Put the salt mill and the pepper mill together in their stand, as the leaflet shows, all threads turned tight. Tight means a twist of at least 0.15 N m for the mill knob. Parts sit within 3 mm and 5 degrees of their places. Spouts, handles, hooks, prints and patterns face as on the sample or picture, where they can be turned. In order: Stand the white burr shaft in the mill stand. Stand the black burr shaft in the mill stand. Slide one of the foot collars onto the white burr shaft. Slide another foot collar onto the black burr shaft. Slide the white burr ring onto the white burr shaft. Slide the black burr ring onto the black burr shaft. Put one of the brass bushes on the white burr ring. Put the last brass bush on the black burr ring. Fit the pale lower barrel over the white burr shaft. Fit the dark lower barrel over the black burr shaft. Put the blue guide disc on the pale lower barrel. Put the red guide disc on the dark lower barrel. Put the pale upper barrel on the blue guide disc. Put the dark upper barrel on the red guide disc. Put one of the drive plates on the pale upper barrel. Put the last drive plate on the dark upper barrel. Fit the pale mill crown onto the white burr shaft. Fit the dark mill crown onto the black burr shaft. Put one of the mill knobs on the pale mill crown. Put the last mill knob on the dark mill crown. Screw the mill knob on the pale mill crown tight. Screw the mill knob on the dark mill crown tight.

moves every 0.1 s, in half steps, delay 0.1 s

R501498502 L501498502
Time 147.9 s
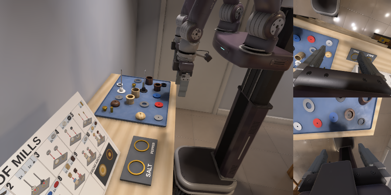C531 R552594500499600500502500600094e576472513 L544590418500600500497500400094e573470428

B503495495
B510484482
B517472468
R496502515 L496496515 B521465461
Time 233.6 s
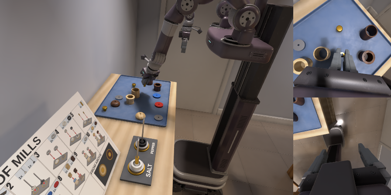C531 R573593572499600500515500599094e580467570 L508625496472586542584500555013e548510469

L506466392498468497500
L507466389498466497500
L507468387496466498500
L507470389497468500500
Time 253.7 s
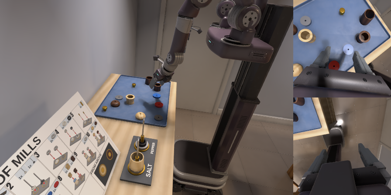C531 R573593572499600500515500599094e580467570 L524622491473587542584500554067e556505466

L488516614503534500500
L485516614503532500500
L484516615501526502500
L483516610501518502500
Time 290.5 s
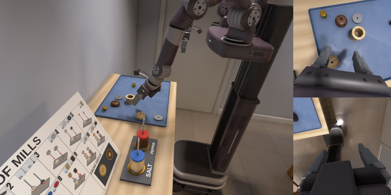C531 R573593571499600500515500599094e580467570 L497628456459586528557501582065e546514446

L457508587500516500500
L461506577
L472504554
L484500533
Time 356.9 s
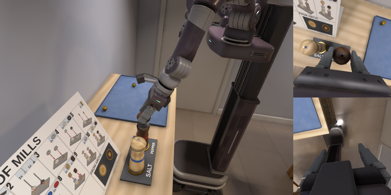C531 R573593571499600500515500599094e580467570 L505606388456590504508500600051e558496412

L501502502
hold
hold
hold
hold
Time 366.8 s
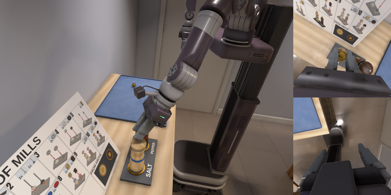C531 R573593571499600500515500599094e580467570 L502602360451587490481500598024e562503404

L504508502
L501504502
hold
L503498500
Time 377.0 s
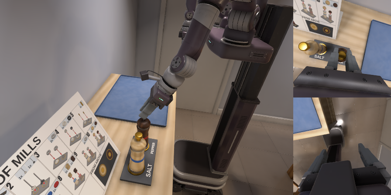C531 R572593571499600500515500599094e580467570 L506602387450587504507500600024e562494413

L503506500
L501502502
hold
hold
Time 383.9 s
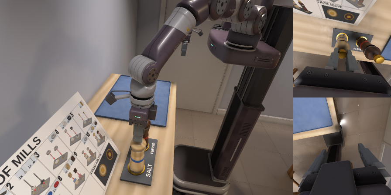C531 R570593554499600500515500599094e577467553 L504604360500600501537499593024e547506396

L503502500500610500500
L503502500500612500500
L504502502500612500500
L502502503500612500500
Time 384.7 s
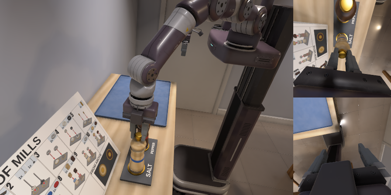C531 R570593554499600500515500599094e577467553 L504605360500600500589500454024e547507396

L501502502500610500500
L504502502500610500500
L504502502500612500500
L503502500500612500500
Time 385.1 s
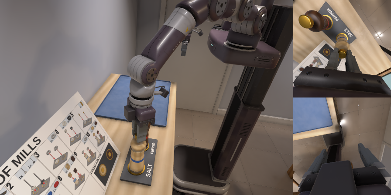C531 R570593554499600500515500599094e577467553 L504605360500600500536500407024e547507396

L501502502500610500500
L502502503500610500500
L504502502500610500500
L503502500500610500500
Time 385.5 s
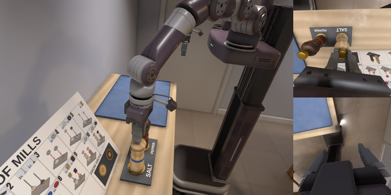C531 R570593554499600500515500599094e577467553 L504605360500600500455500411024e547507396

L503502500500610500500
L502502503500612500500
L502502503500612500500
L503502500500610500500
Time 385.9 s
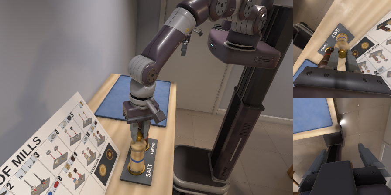C531 R570593554499600500515500599094e577467553 L504605360500600500404500473024e547507396

L503502500500612500500
L502502503500604500500
L502502503500566500500
hold
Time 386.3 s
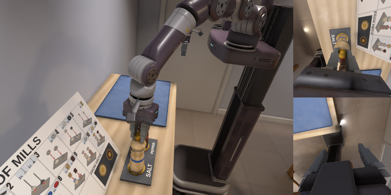C531 R570593554499600500515500599094e577467553 L504605360500600500414500551024e547507396

L504502502500504500500
hold
L501498502
hold
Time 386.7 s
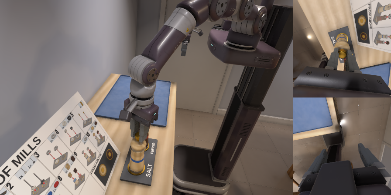C531 R570593554499600500515500599094e577467553 L504605360500600500420500560024e547507396

hold
hold
L504498502500500500510
L503498500500500500509
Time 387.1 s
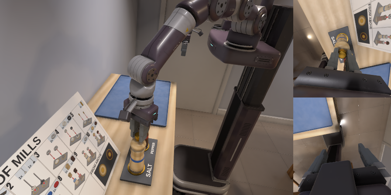C531 R570593554499600500515500599094e577467553 L504605360500600500420500560024e547507396

L501498502500496500500
L501498502498462501500
L504498502498418501500
L504498502500394500500
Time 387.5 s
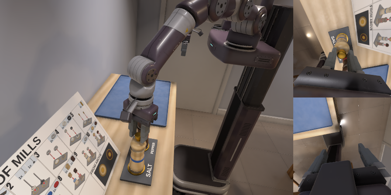C531 R570593554499600500515500599094e577467553 L504605360500600500410500543033e547507396

L503496500500388500500
L503496500500390500500
L504498502500390500500
L502498503498390501500
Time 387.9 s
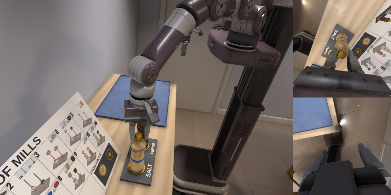C531 R570593554499600500515500599094e577467553 L504605360500600500404500472033e547507396

L501496502498390501500
L503496500500388500500
L503498500500390500500
L501498502500390500500
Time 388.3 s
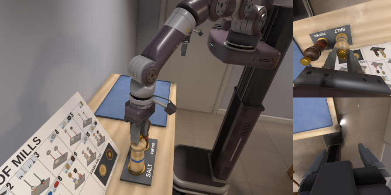C531 R570593554499600500515500599094e577467553 L504605360500600500456500410033e547507396

L502498503500390500500
L504496502500388500500
L504496502500388500500
L501498502500390500500
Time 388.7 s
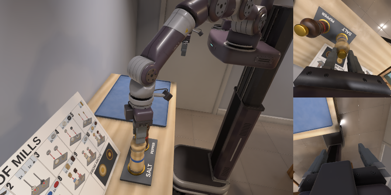C531 R570593554499600500515500599094e577467553 L504605360501600500547500412033e547507396

L501498502500392500500
L502498503498390501500
L504498502498388501500
L504498502500388500500
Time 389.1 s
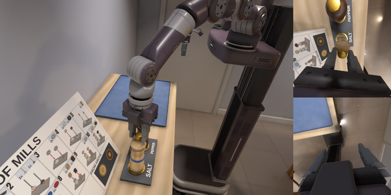C531 R570593554499600500515500599094e577467553 L504605360501600500593499464033e547508396

L501496502501388502500
L501496502500388500500
L503496500500390500500
L501498502498388501500
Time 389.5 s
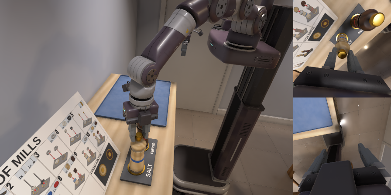C531 R570593554499600500515500599094e577467553 L504605360501600501583499555033e547508396

L502498503498390501500
L502496503500390500500
L503496500500388500500
L503498500500390500500
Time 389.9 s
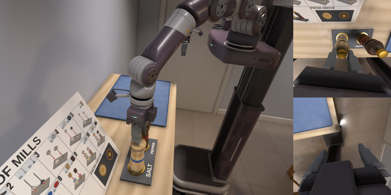C531 R570593554499600500515500599094e577467553 L504605360500600501515499599033e548508396

L501498502498392501500
L501496502498426501500
L504496502500472500500
L504498502500494500500
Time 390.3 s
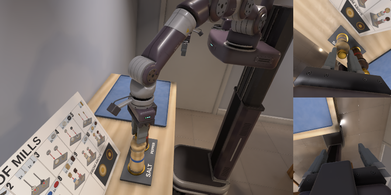C531 R570593554499600500515500599094e577467553 L504605360499600500455499589033e548507396

hold
L502498503500500500467
hold
hold
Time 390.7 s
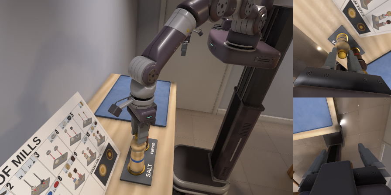C531 R570593554499600500515500599094e577467553 L504605360500600501453499588025e548507396

hold
L503498500500504500500
L503498500500538500500
L503500500500582500500
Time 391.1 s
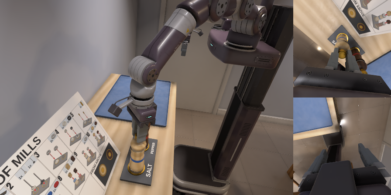C531 R570593554499600500515500599094e577467553 L504605360500600501457499590024e548507396

L501500502500606500500
L502500503500610500500
L504502502500610500500
L503502500500612500500
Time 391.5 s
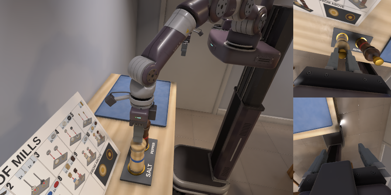C531 R570593554499600500515500599094e577467553 L504605360500600501521499598024e547508396

L503502500500610500500
L504502502500612500500
L504502502500610500500
L503502500500612500500
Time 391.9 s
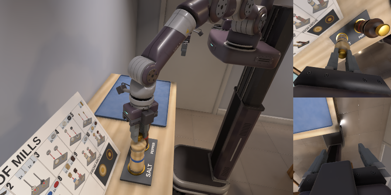C531 R570593554499600500515500599094e577467553 L504605360500600501591500540024e548508396

L503502500500612500500
L504502502500610500500
L504502502500612500500
L501502502500612500500
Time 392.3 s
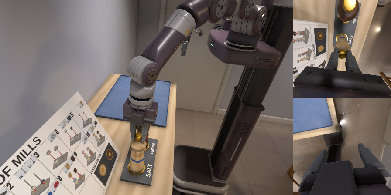C531 R570593554499600500515500599094e577467553 L504605360500600501591500459024e548508396

L503502500500612500500
L504502502500610500500
L504502502500612500500
L504502502500612500500
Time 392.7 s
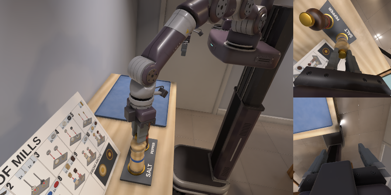C531 R570593554499600500515500599094e577467553 L504605360500600500531500405024e548508396

L503502500500610500500
L503502500500612500500
L504502502500612500500
L504502502498610501500
